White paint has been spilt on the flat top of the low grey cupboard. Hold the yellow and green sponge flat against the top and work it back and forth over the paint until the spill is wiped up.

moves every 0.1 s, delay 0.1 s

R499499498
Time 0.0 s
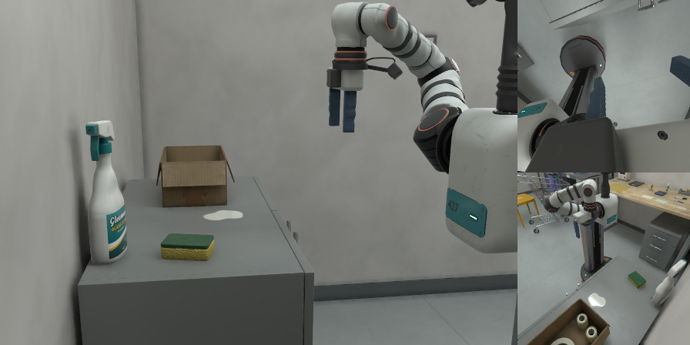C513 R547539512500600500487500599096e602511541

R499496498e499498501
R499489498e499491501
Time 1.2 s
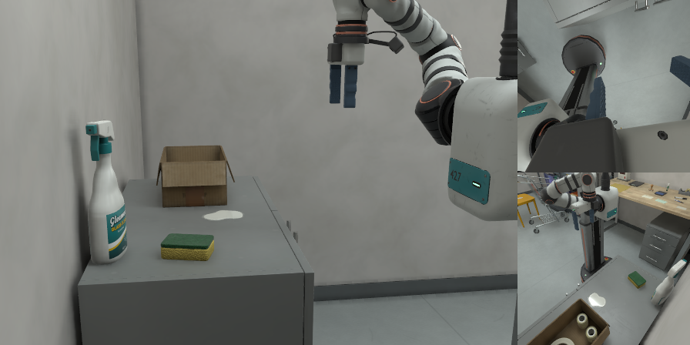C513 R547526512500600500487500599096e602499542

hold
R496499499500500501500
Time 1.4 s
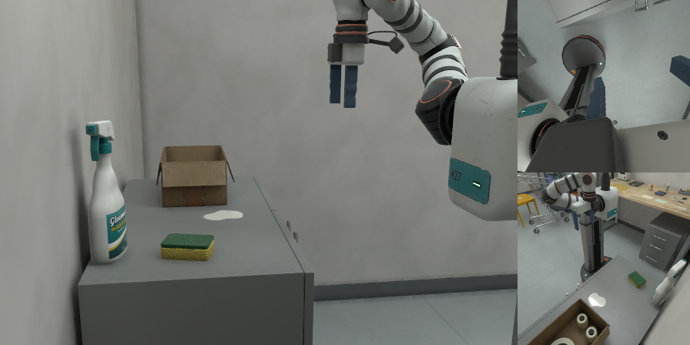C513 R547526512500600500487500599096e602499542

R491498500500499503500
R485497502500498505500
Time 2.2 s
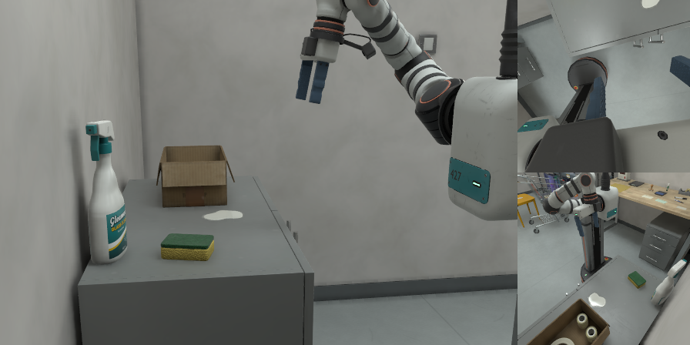C513 R527524517479598495481501598096e590507546

R451498507496500515500e464530502
R448500507495502514500e462533498
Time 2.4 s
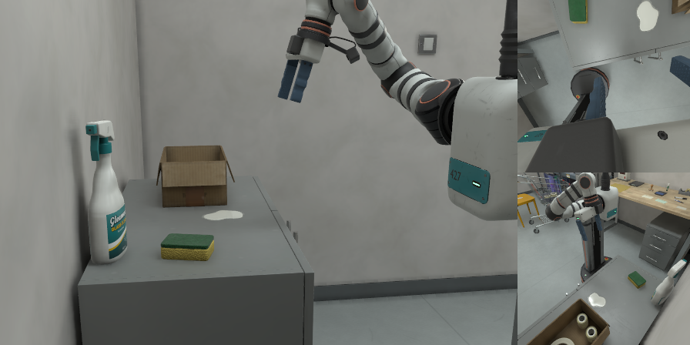C513 R517523519469595492480502598096e582514548

R447503506495503513500e460535493
R446508505495505512500e460536488
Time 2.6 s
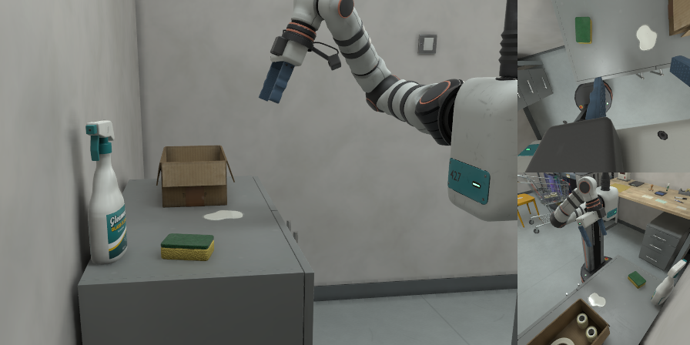C513 R509524521462592489480504598096e574521547

R447513503495506511500e462537483
R450519501495507509500
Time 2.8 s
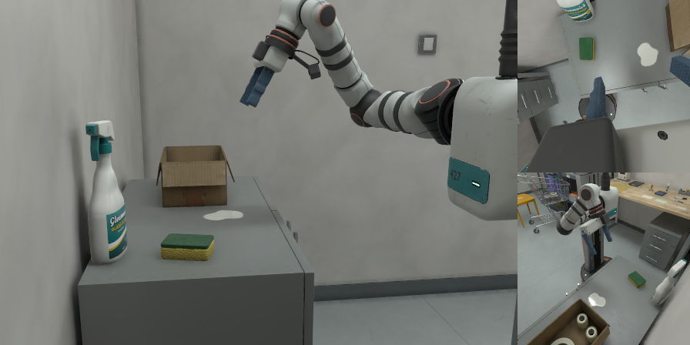C513 R494526523452586486484507598096e565529544

R453525498495509506500
R456530494496509504500
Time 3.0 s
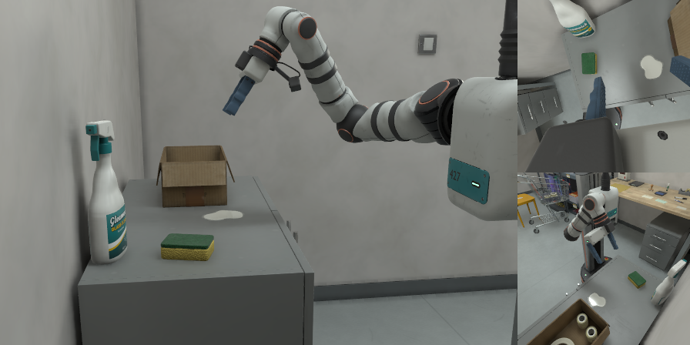C513 R483531523446583485489511599096e557537540

R461535488497509502500
R467539483498509499500
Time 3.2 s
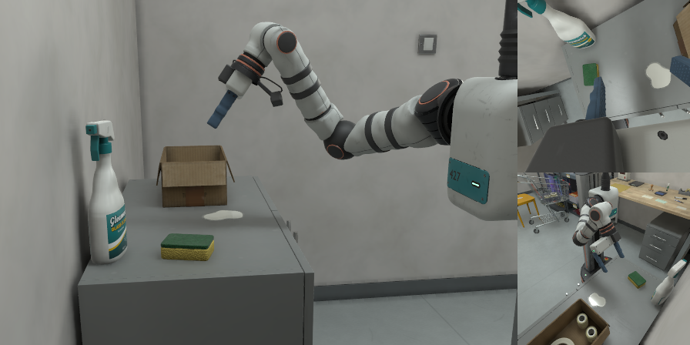C513 R476536522444582485493513599096e549546532

R473541479499508497500
R479542474500507496500
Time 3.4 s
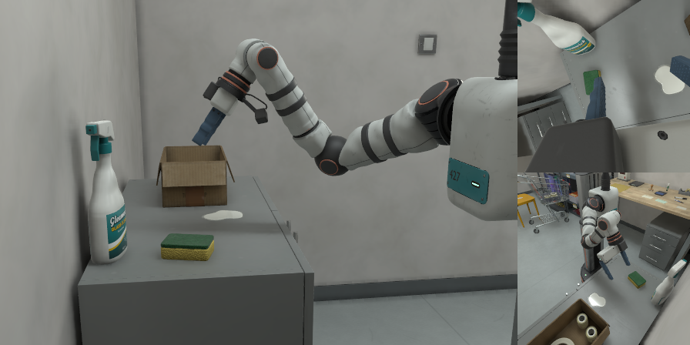C513 R467547518445582487501516599096e543553522

R486541470502506494500
R491538467503505493500
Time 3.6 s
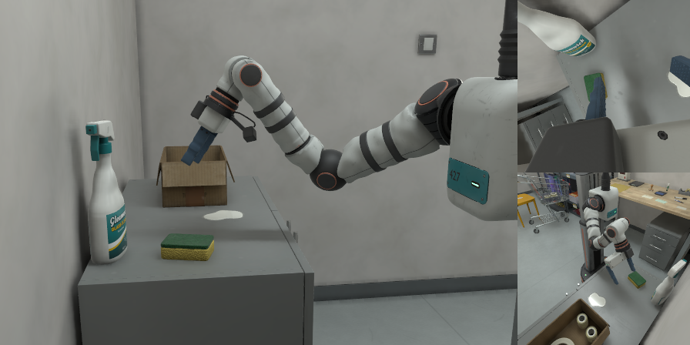C513 R462557512447584490506515599096e539558512

R496534465503504493500
R500529465504502493500
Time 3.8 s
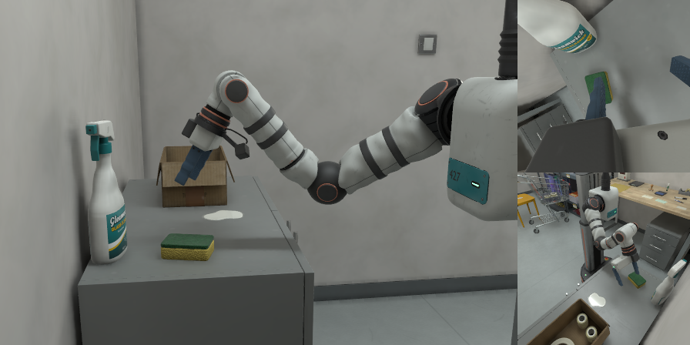C513 R460565504452587494511513599096e537562501

R504525466504501493500
R506521468504500494500
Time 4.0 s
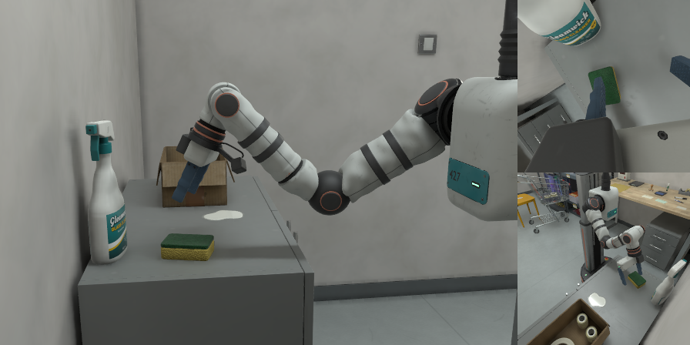C513 R461572497457590497512509599096e536565491

R506517471504500495500
R506512475504499495500
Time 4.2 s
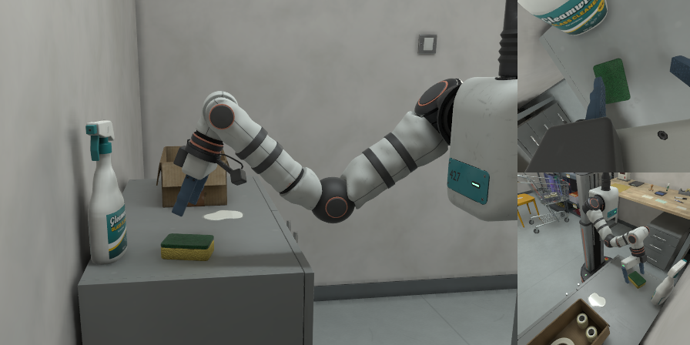C513 R462576490461592500513506599096e536566483

R506509480503499496500
R505506485502499497500
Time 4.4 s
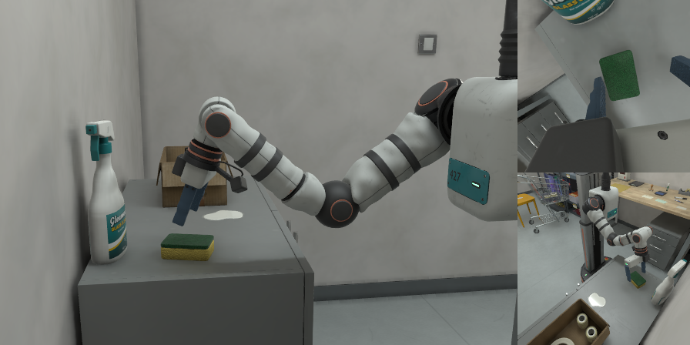C513 R463579485464593503512502599096e537567477

R504503490
R503501495
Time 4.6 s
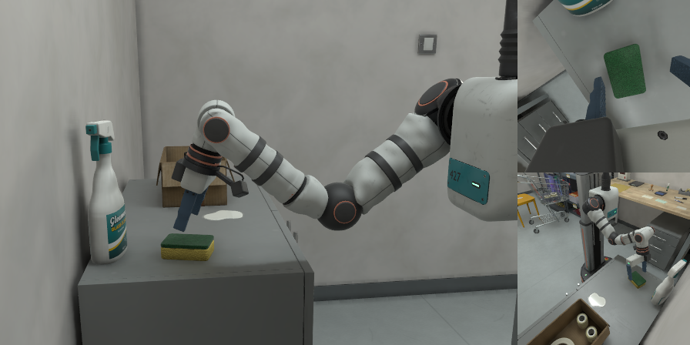C513 R464580482466594504512501599096e537567474

R502500498501500500500
hold
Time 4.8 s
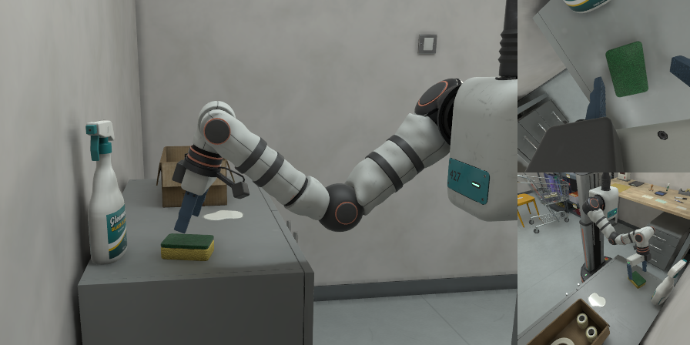C513 R464580481466594504512501599096e538567473

R500499499500500500500
hold
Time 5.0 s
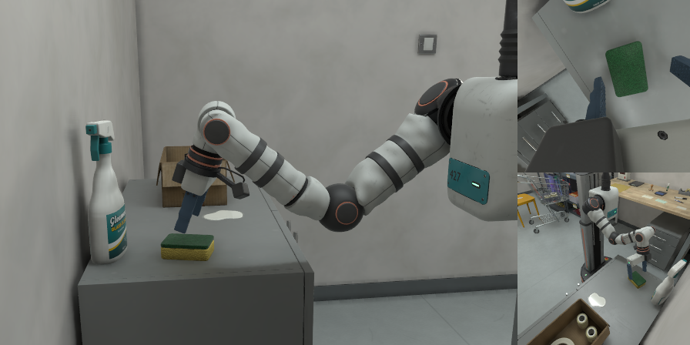C513 R464580481466594504512500599096e538567472

R501502500
R501507500
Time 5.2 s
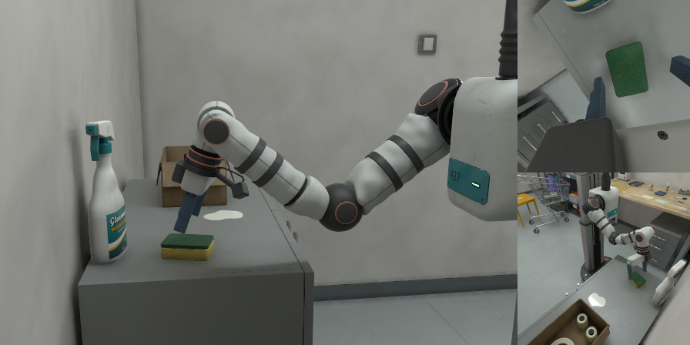C513 R464580481466594504512500599096e538567472

R501514500500500500493
R500522500
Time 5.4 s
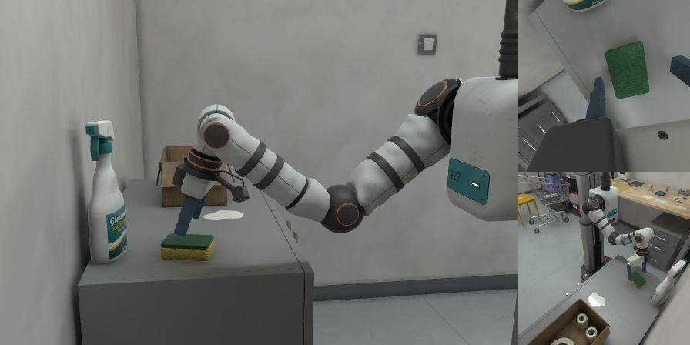C513 R464583481466594504512500599096e538568473

R500524500500501500491
R500518500
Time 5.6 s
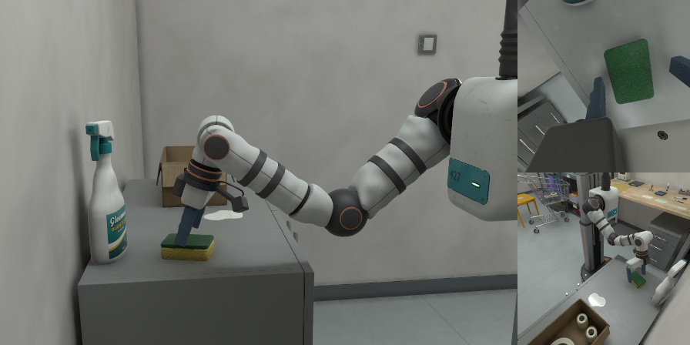C513 R464588482466594504512500599088e540570473

R501511504500500501460
R502504512500500501460
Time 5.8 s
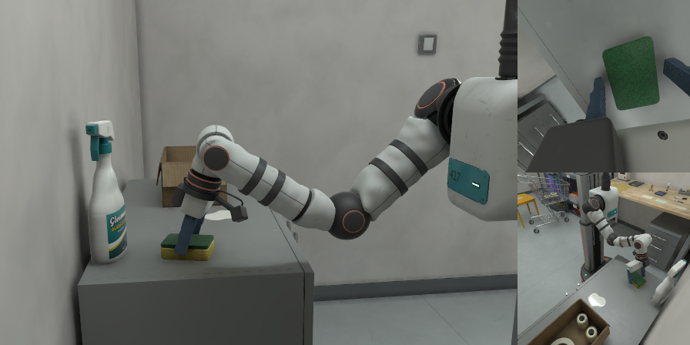C513 R464592482466594504513500599082e541571473

R503500514500500500473
R502499507
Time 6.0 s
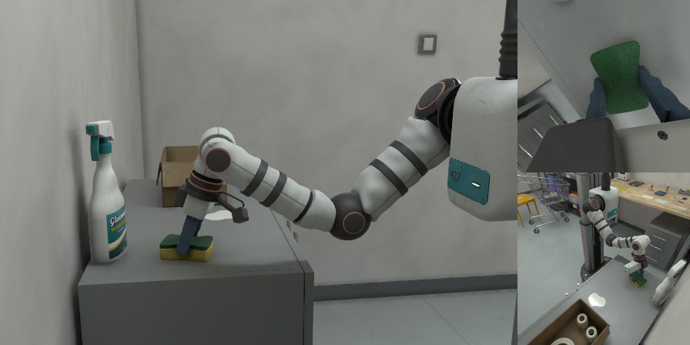C513 R464592485466594504513500599047e542572476

hold
hold
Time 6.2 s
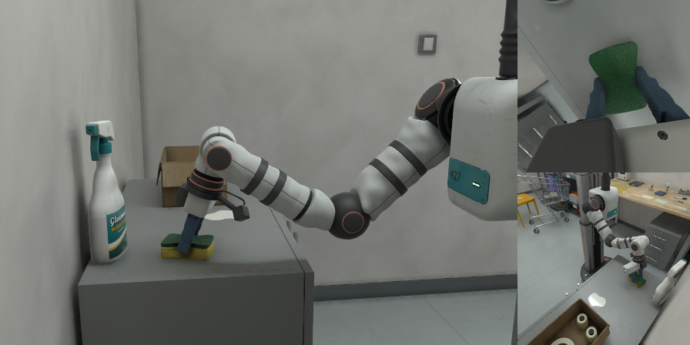C513 R464592486466594504512501599046e542572477

R501494500
R501488503500501500500
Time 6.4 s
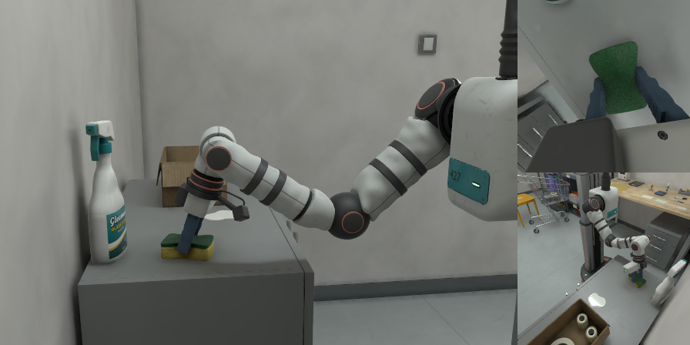C513 R464592486466594504513500599046e542572477

R501485511500504500500
R502486522501508500500
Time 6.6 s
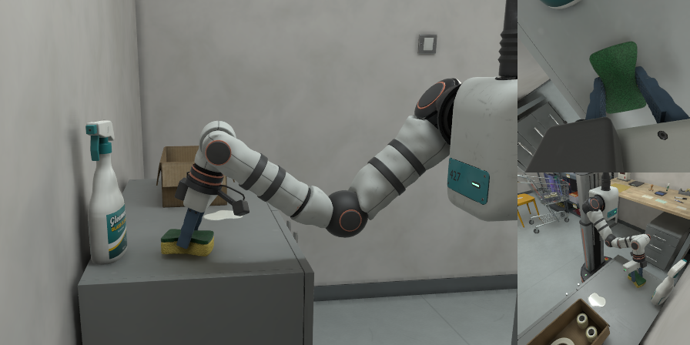C513 R464589488466594504514501599046e541571478

R503491535501513500500
R503496544500516500500
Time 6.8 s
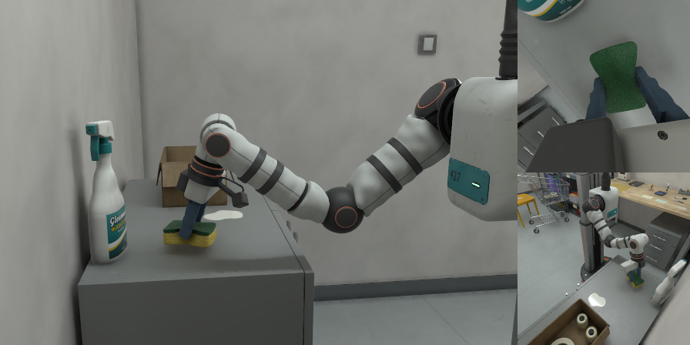C513 R464587494467594508522500598046e540570480

R504499549500518500500
R504499551500519500500
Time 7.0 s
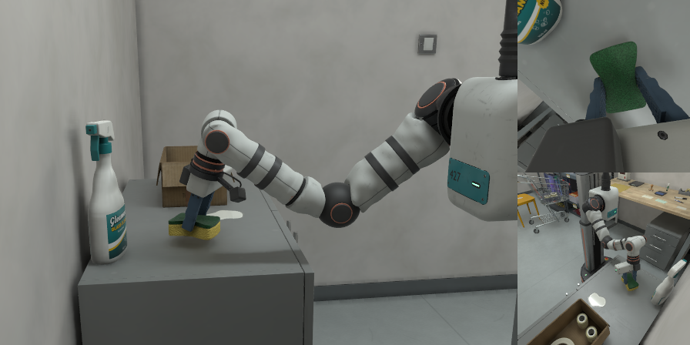C513 R465586505468594511534500594046e539570487

R504498550501519500500
R505498550501519500500
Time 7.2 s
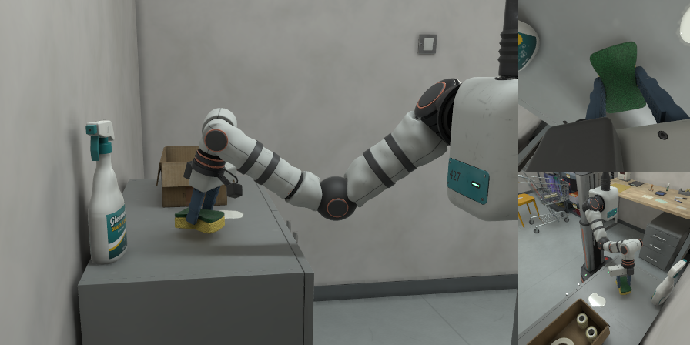C513 R466587513470594515545500589046e540569495

R505498550501518500500
R505499549501518501500
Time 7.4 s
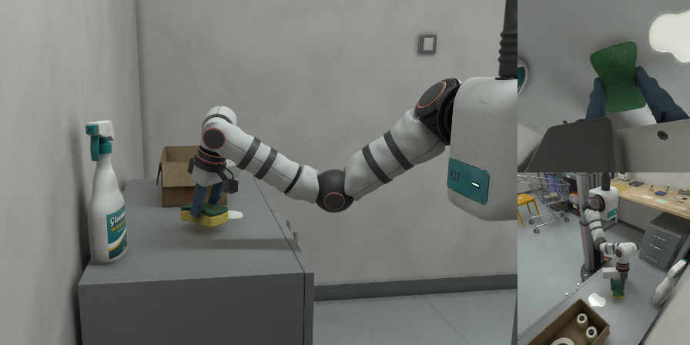C513 R467586528473594520560500580046e540567501

R505500545501517501500
R504500540501515500500
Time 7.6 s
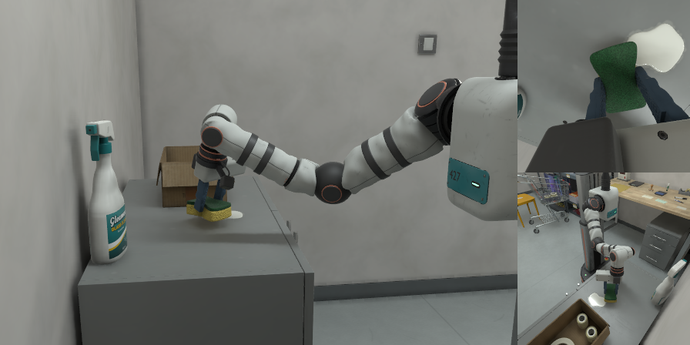C513 R467587539476594524571500571046e540564506

R503503526500510500500
R502506512501505500500
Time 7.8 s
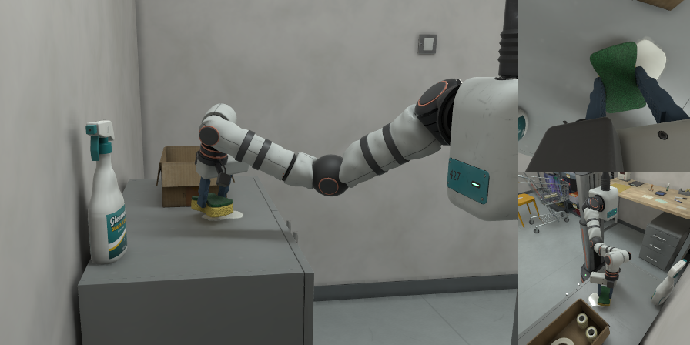C513 R468587547479594526578500563046e539561510

R501504503501502500500
hold
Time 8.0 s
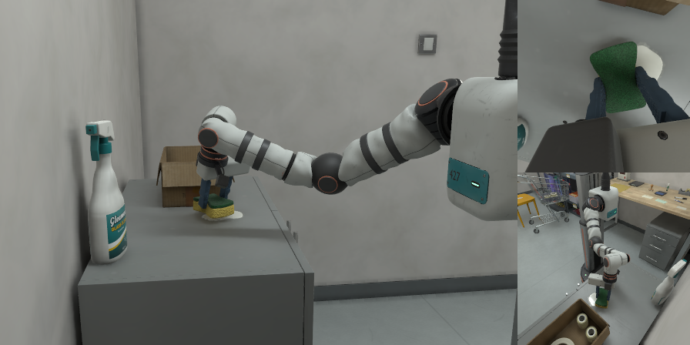C513 R468589549479594527579500561046e539560511

R501499499
hold
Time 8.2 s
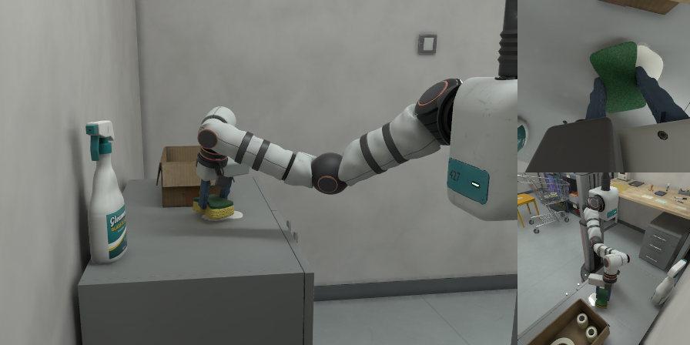C513 R468589549479594527580500561046e539560511

hold
hold
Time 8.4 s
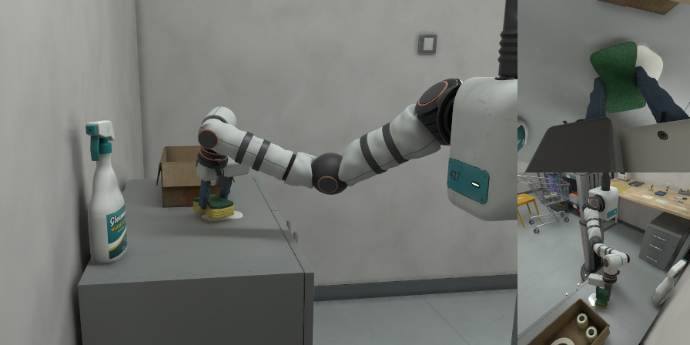C513 R468589549479594527580500561046e539560511

hold
R501498498
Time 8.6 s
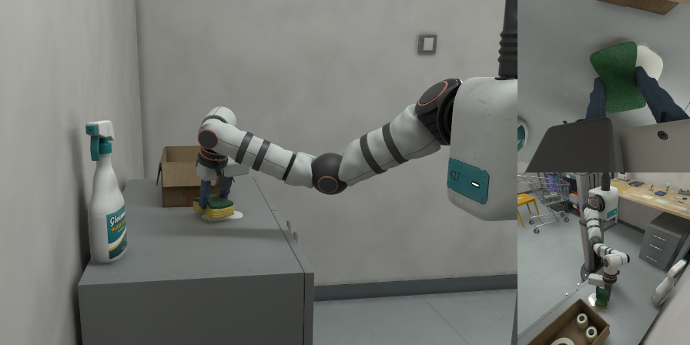C513 R468589549479594527579500561046e539560511

hold
hold
